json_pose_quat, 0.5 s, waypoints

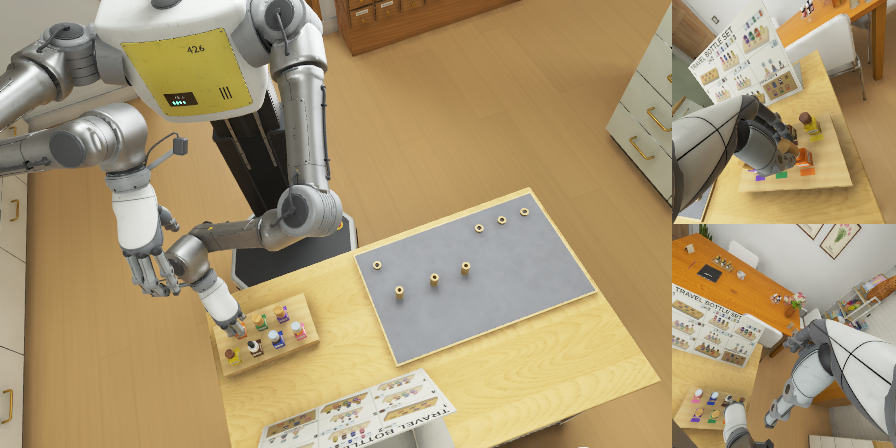R 562 9 548, 0 0 -100, 100 0 0, 104, tips 9 -10 133, 25 112 135, 7 113 135, -11 113 131. L 537 -29 112, 0 1 -100, -81 -58 0, 16, tips 16 -33 134, 26 -66 136, 7 -66 135, -11 -47 60. Base. Camera 951 365 1253, -51 -9 -86, 5 99 -13
{"right": {"position": [0.562, 0.009, 0.548], "rotation": [0.000, -0.707, -0.707, 0.001], "gripper": 0.104, "thumb": [0.009, -0.010, 0.133], "index": [0.025, 0.112, 0.135], "middle": [0.007, 0.113, 0.135], "ring": [-0.011, 0.113, 0.131]}, "left": {"position": [0.537, -0.029, 0.112], "rotation": [0.003, -0.889, 0.457, 0.004], "gripper": 0.016, "thumb": [0.016, -0.033, 0.134], "index": [0.026, -0.066, 0.136], "middle": [0.007, -0.066, 0.135], "ring": [-0.011, -0.047, 0.060]}, "base": [0.000, 0.000, 0.000]}

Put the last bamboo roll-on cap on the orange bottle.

{"right": {"rotation": [0.000, -0.707, -0.707, 0.002]}, "left": {"position": [0.537, -0.029, 0.101], "gripper": 0.001, "thumb": [0.015, -0.049, 0.129], "index": [0.024, -0.057, 0.133], "middle": [0.007, -0.058, 0.132]}}
